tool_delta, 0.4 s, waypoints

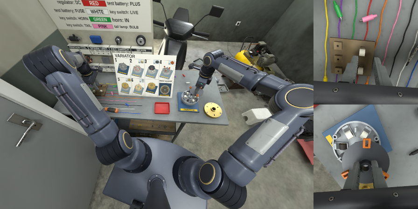R 265 531 440, 0 100 0, 45 0 89, 20. L -433 584 511, 0 100 0, 2 0 -100, 28. Base. Head 17 59. Camera 676, 0 85 52, 100 0 0

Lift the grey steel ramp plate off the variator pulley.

R423577541500500500494 L500500500 B500500500
